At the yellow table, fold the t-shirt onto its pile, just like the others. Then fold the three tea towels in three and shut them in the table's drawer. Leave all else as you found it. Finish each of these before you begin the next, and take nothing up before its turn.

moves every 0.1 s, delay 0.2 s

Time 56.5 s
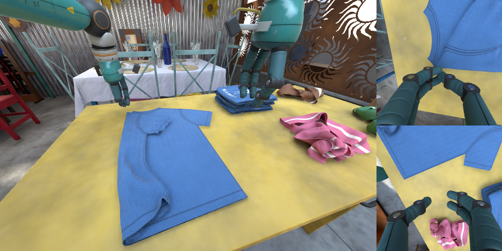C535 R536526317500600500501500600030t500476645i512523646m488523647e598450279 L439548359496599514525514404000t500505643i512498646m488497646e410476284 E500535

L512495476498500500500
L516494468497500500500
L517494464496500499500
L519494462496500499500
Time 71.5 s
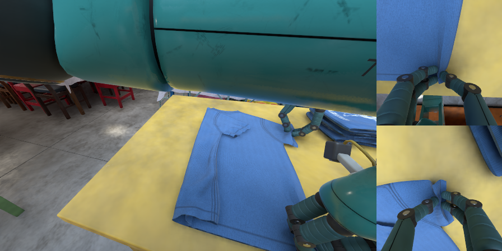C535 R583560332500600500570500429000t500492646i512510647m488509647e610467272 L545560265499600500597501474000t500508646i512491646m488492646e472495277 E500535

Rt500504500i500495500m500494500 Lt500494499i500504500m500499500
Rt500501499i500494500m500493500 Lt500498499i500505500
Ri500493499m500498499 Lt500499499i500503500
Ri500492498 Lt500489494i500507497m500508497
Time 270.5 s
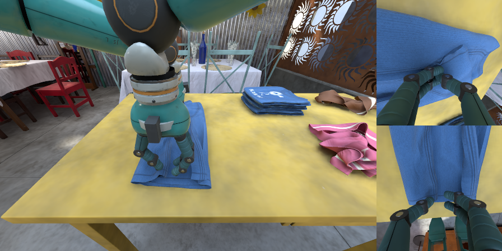C535 R490553294501600500600499495018t500481645i512517646m488517646e558466290 L493559359517592536497464593000t500500643i512501644m488499645e433483288 E500535

R500489501500502501500
R500491500
R500493501499501500500
R500495501
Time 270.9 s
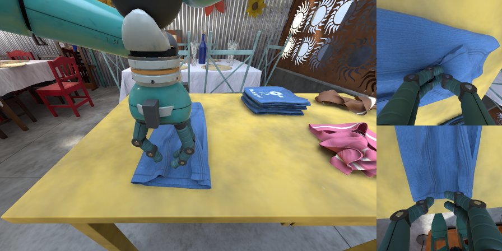C535 R490547294500600500600500492018t500481645i512517646m488517646e560464290 L494559359517592536497464593000t500500643i512501644m488499645e433483288 E500535

hold
hold
hold
R504499501500503500500t500491500i500509500m500509500 L500499500t500485490i500511494m500512493
R508497502500507500500 L499496500499500500500t500501497i500496499m500497498
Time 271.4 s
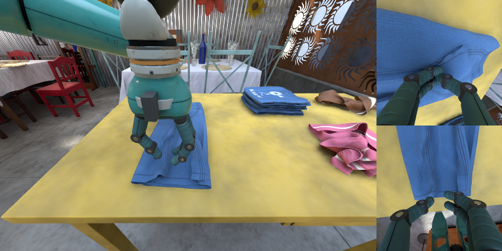C535 R490546294500600500600500491018t500481645i512517646m488517646e560463290 L494559359517592536497464593000t500500643i512501644m488499645e433483288 E500535

R512494502500511500500 L499490500t500520502i500482502m500486501
R515493502500514500500t500498500 L499485500499500501500t500525503i500478502m500481502
R517492502500517500500 L498483500498500501500t500521503i500480502m500483502
R518493502500518500500 L497484499498500501500t500511501i500487501m500486501
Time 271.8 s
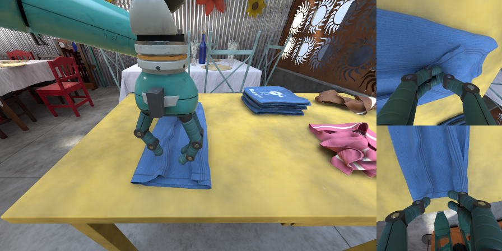C535 R495544295500600500597500476035t500473645i512525647m488525646e565461290 L493554359516592535497465594012t500516644i512487646m488488645e432481288 E500535

R518493503500518500500 L496485499
R517493503499518500500 L496485499499500501500t500502500i500497500
R517493503499518500500e515491496 L495487498498500501500
R516494503500517500500 L495488497497500501500
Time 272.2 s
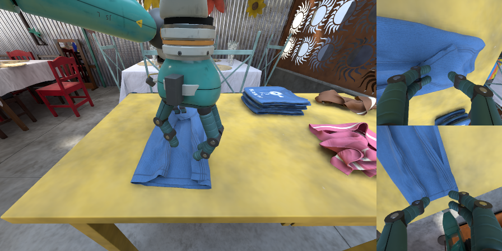C535 R502541296500600500587500451036t500473645i512526647m488526646e573458289 L491548358515593533497467594035t500527645i512474647m488475646e430476289 E500535

R516494503500517500500 L493488497496500502500
R516495503499518500500 L492489496495500502500
R515495505499518500500 L490490492495500503500
R514496506499517499500 L487490487494500503500
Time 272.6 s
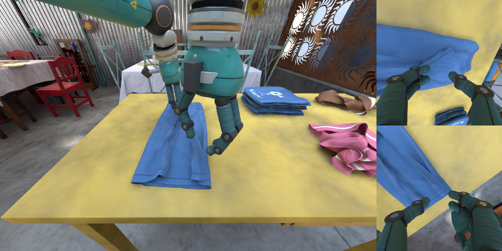C535 R509538297499600500571501429036t500473645i512526647m488526646e580455287 L489542357513595528498472596036t500527645i512474647m488474646e429473289 E500535

R514496507500517499500 L484490483493500503500
R513495508500518500500 L482490479493500503500
R513495510500518500500 L480492475493500503500
R512496510500518500500 L478492473493500503500
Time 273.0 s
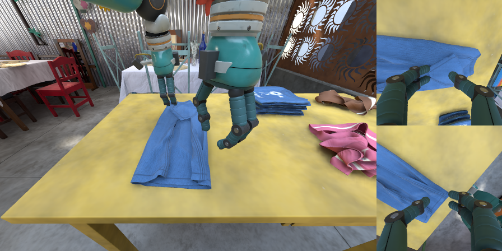C535 R515536300500600500553500415036t500473645i512526647m488526646e585454285 L483539351509598520499480598036t500527645i512474647m488474646e423469288 E500535

R511496510500517500500 L478493472493500503500
R510496511499516500500 L478494471494500503500e476488492
R510497511499515500500 L477495470494500502500
R509498510500514500500 L477495470494500502500
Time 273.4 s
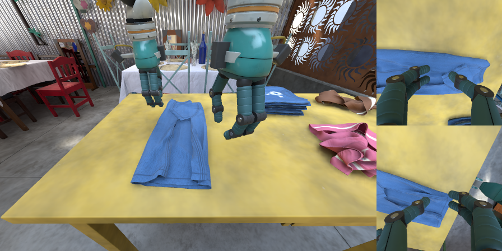C535 R520534305500600500525500403036t500473645i512526647m488526646e588453283 L472535337504599510500490600036t500527645i512474647m488474646e412465285 E500535

R508498510500513500500 L478496471494500502500
R507498510500512500500 L480497474495500502500
R505498508500509500500 L484498480496500502500
R503499505500506500500 L489499486
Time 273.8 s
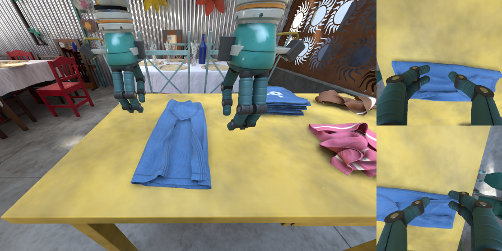C535 R524533308500600500508500400036t500473645i512526647m488526646e590453282 L464533325501600503500497600036t500527645i512474647m488474646e402462281 E500535

L495499493
L498500498499500500500
R500500500 L500500500
hold
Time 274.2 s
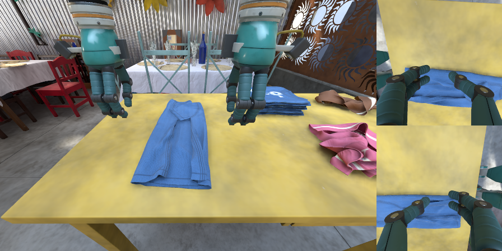C535 R525533310500600500500500400036t500473645i512526647m488526646e591453282 L460533320500600501500499600036t500527645i512474647m488474646e399461279 E500535

hold
hold
B504502500
B516506500
B530512500
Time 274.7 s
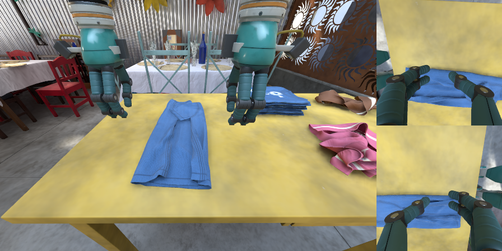C534 R525533310500600500500500400036t500473645i512526647m488526646e591453283 L460532320500600500500500600036t500527645i512474647m488474646e399461279 E500535

B540516499
B540516499
B531512500
B515506500
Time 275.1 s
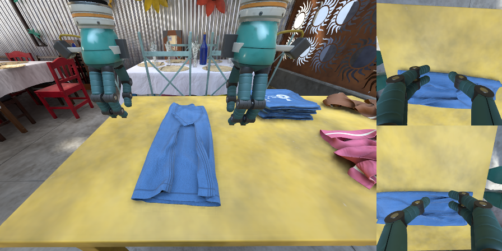C535 R525533310500600499500499400036t500473645i512526647m488526646e591452281 L460533320500600500500500600036t500527645i512474647m488474646e399461278 E500535

hold
hold
hold
hold
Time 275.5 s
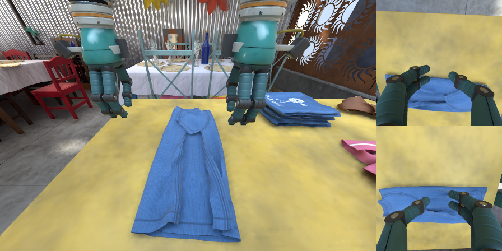C534 R525532310500600500500500400036t500473645i512526647m488526646e591453283 L460532320500600500500500600036t500527645i512474647m488474646e399461279 E500535

hold
hold
hold
R499500496 L503500495
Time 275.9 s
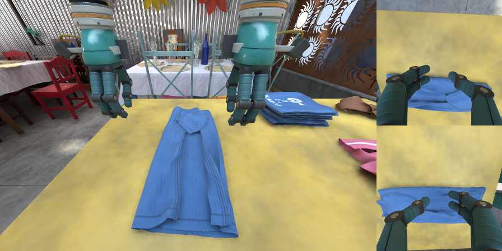C535 R525533310500600500500500400036t500473645i512526647m488526646e591452282 L460533320500600500500500600036t500527645i512474647m488474646e399461279 E500535

R497501493 L506501489
R496502487500501500500 L510502482500501500500
R495502482 L514502477
R494503479500501500500 L516503473500501500500
